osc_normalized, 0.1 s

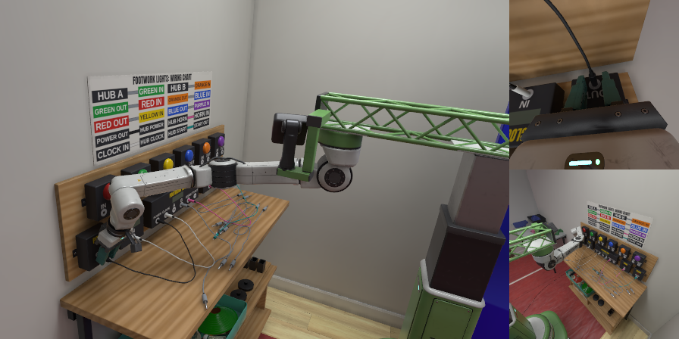R 929 407 109, 43 0 -90, -1 100 0, 30. Base. Camera 210 1095 753, 32 -89 -33, -92 -37 9

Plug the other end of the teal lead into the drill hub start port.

[-0.020, -0.004, 0.029, 0.000, 0.000, 0.000, 0.36, 0.000, 0.000, 0.000]
